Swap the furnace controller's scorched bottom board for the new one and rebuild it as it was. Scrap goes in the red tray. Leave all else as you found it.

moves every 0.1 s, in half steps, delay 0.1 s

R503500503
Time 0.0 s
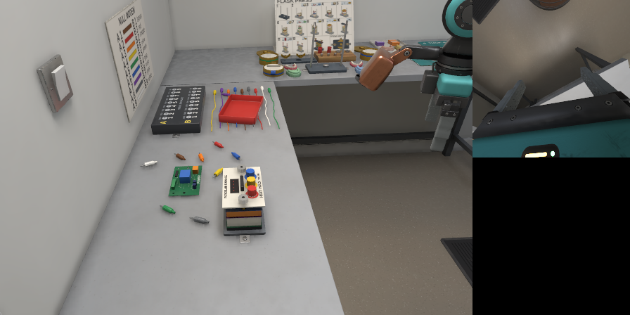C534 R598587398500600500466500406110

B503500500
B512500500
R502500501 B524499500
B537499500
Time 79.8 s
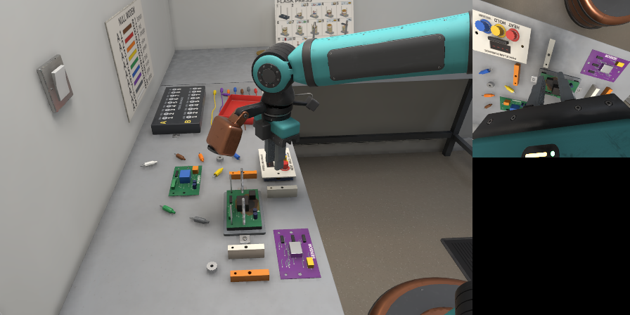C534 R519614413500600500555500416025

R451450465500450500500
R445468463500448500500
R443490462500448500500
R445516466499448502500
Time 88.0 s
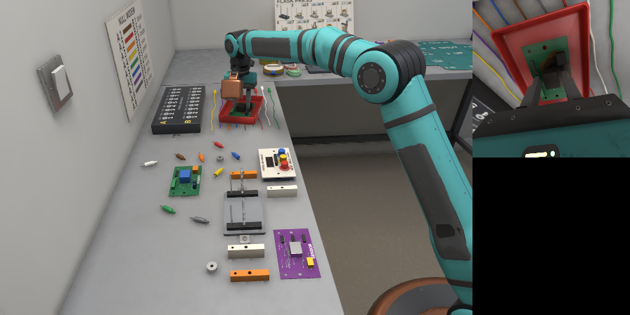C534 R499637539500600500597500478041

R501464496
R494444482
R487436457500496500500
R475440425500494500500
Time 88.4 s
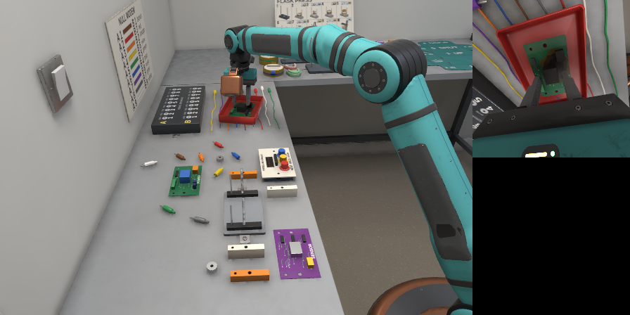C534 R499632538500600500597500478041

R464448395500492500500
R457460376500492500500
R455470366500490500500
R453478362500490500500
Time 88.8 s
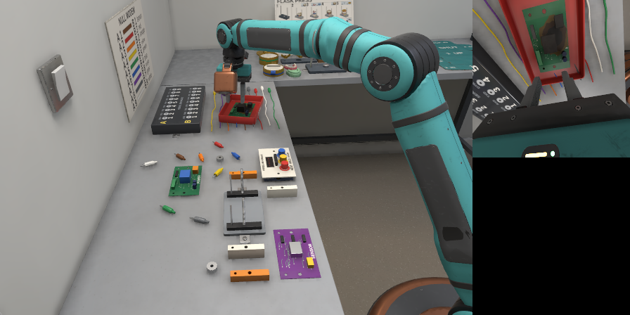C534 R493624520500600500598500482041

R453484359500490500500
R453488359500490500500
R453492359500490500500
R453494359500490500500
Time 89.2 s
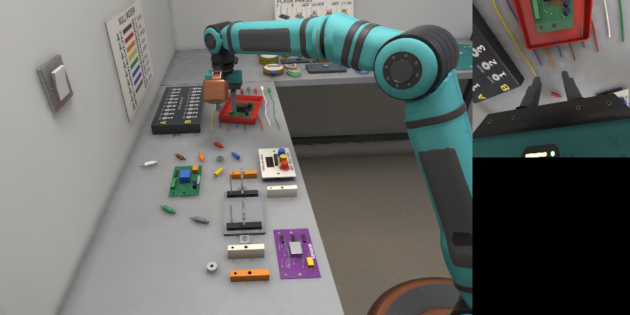C534 R486623502500600500599500487041

R451496360499490502500
R451498360499490502500
R451502360499490502500
R453504359500490500500
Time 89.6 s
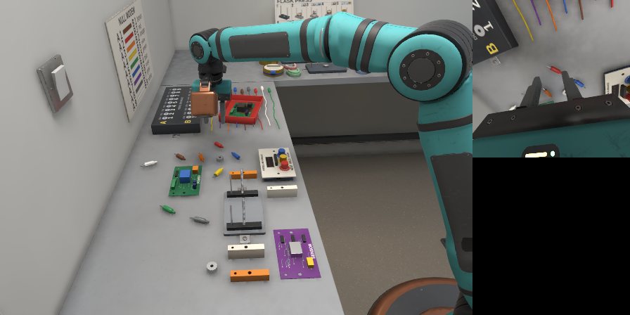C534 R478623480500600500600500492041

R453506359500490500500
R453510359500490500500
R453512362499490502500
R454516363499492502500
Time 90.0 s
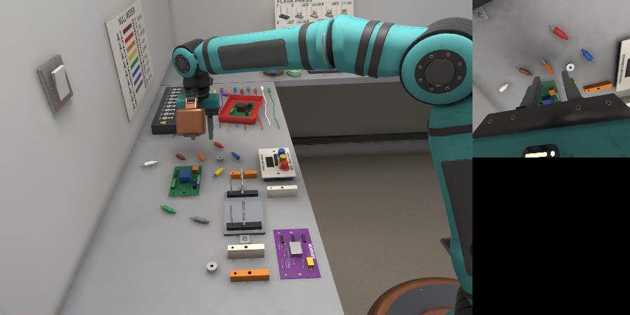C534 R470624459500600501600500497041

R455522369499492502500
R460528384500492500500
R469532407
R481528439500494500500
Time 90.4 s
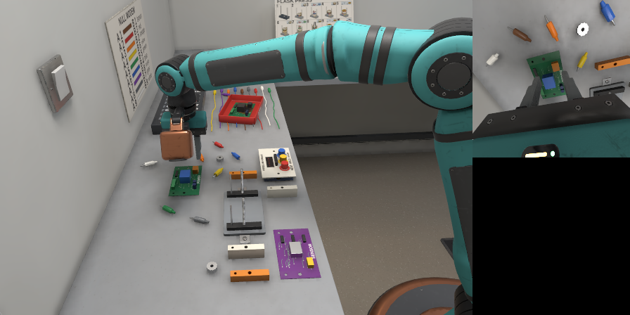C534 R463628439500600501600500502041

R492518467
R496508486499498502500
hold
R501498498
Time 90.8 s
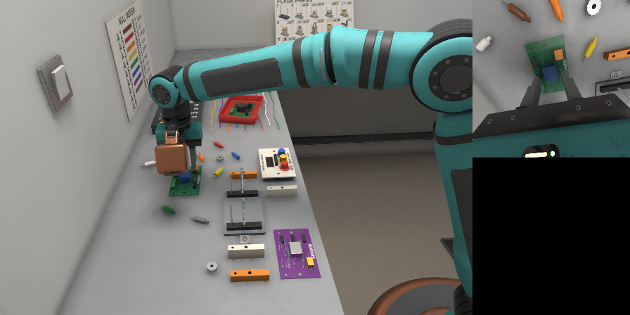C534 R461631434500600501600500504041

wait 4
R502498501
hold
hold
R502510501
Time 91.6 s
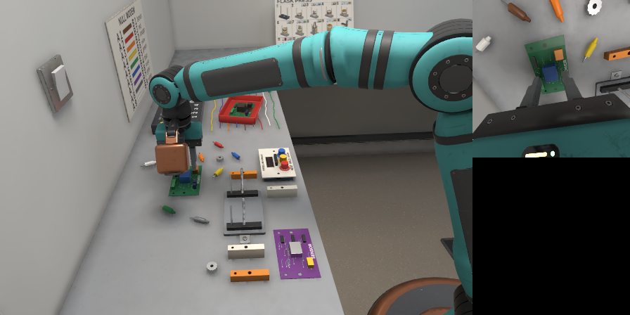C534 R461631434500600500600500504041

R500524503
R500534503
R500536503
R500524500
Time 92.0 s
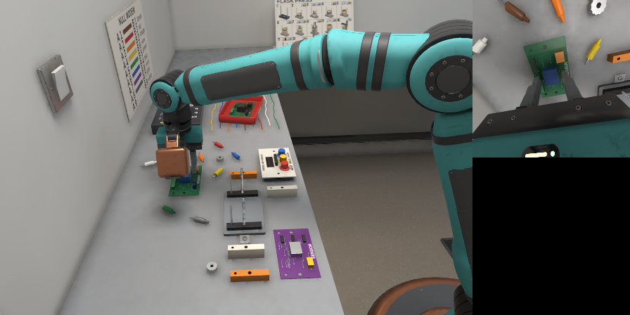C534 R461635434500600500600500504041

R501512498
hold
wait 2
R501498498500500500479
hold
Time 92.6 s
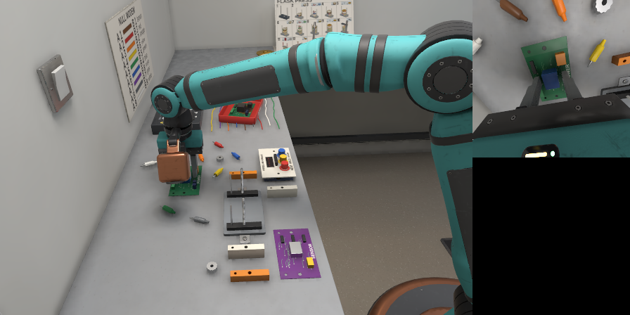C534 R461638434500600500600500504041

hold
hold
R503494500
R504476498
R508450494500500500490
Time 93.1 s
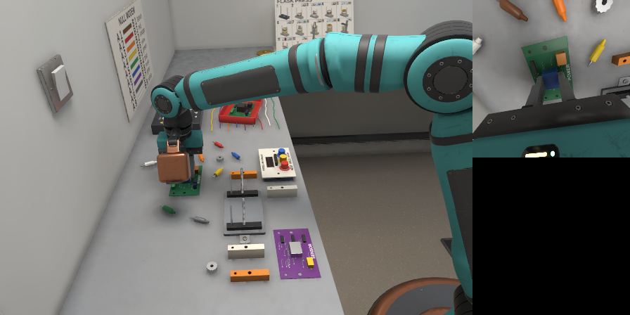C534 R461638434500600500600500504027

R524420481
R543400466
R564398447
R582404433
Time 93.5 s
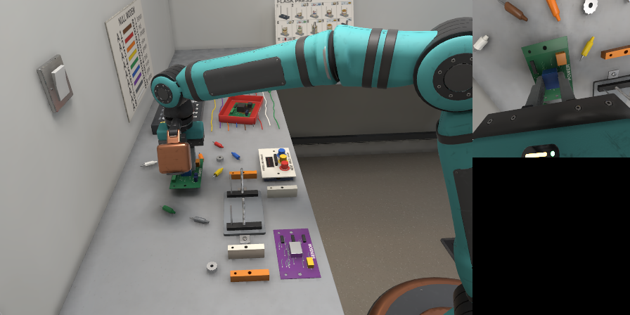C534 R465627431500600500600500504027

R594418422
R600430417
R606442414
R607454413
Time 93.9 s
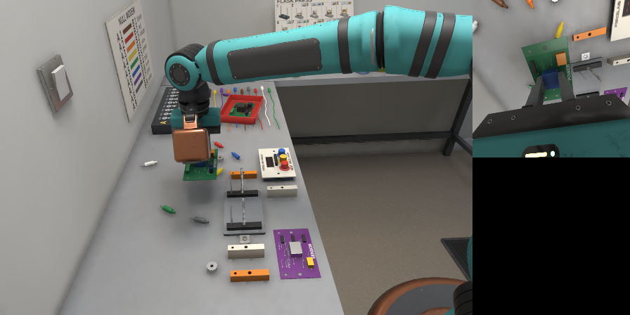C534 R477615421500600501600500504027

R608468411
R604484416
R586502431
R563518449
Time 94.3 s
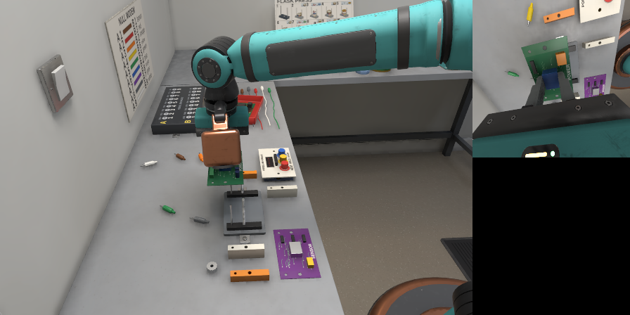C534 R495610406500600501600500504027

R536520470
hold
hold
hold
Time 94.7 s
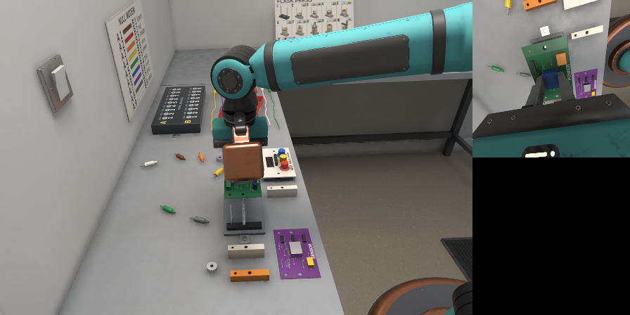C534 R501613402500600500600500504027

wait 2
R502498501
R500502500500498500500
R500506500
R500510500
R502512501
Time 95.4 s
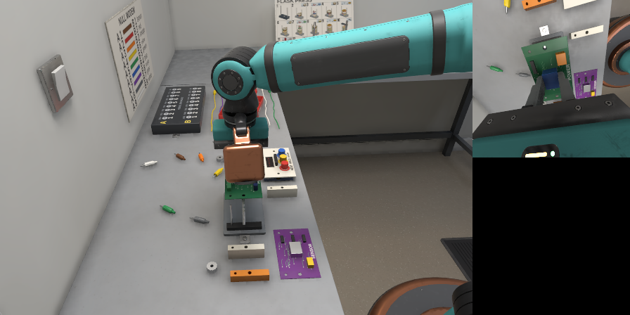C534 R501613402500600500600500504027

R503512500
R503508500
hold
R503496500
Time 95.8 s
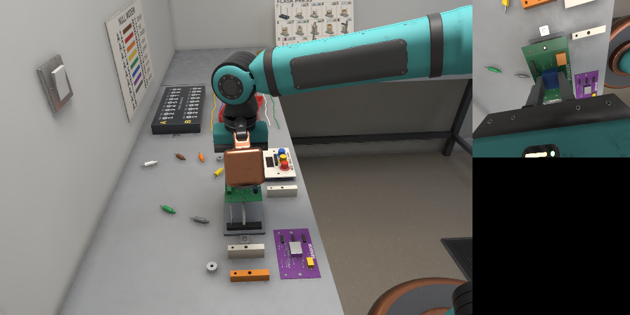C534 R501615402500600500600500504027

hold
hold
hold
hold
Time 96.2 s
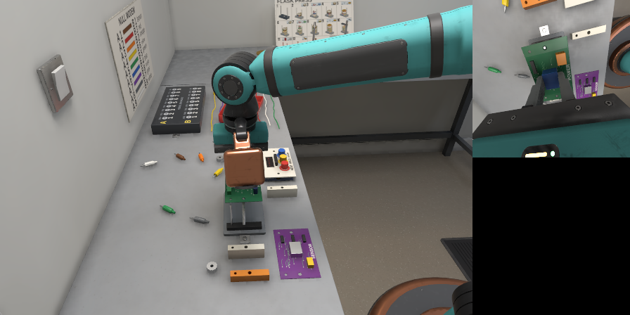C534 R501615402500600500600500504027

hold
hold
R501498498
R501500498
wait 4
R503518500
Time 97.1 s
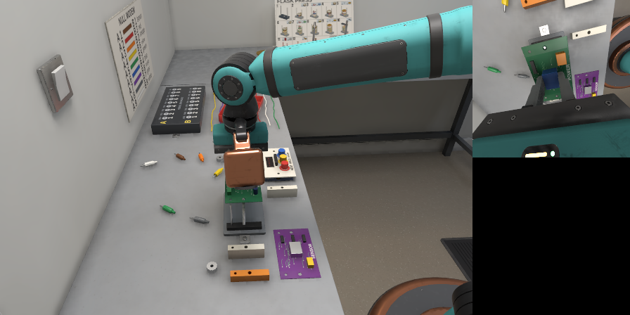C534 R501616402500600500600500505027

R502542501
R502572501
R502588501
R503586500
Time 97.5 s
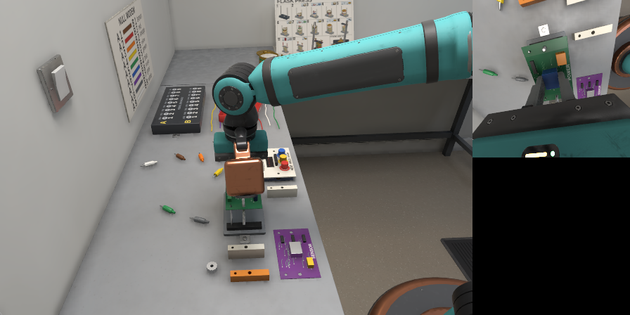C534 R501623402500600500600500505027

R503572500
R501546498
hold
hold
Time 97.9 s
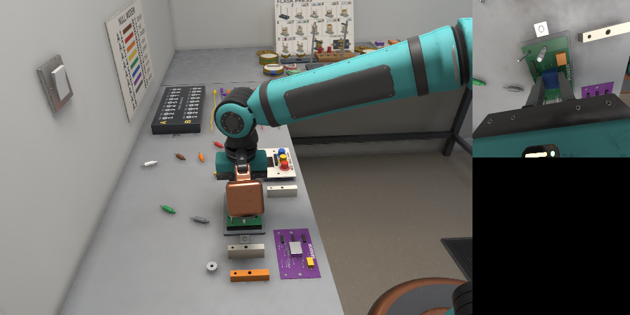C534 R501634402500600500600500504027

hold
R503498500
hold
R503498500500500500514
hold
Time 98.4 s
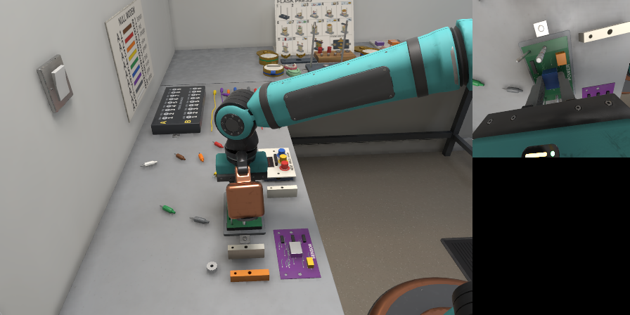C534 R501634402500600500600500505031

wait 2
R501496498
R501480498500504500500
R501464498500508500500
R504454501500520500500
